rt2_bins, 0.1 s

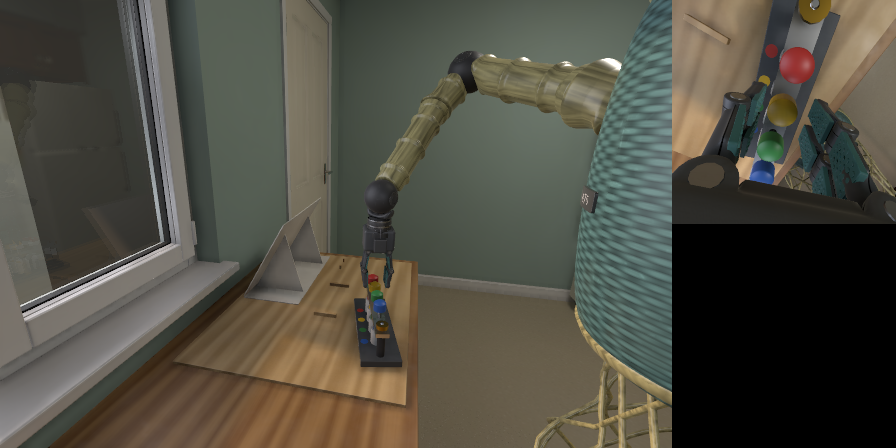R 572 -273 160, 1 0 -100, -91 -41 -1, 47. Base. Camera 332 539 563, 39 -88 -28, -91 -41 1

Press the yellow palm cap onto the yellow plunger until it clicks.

0 124 129 145 128 128 128 58 128 128 128
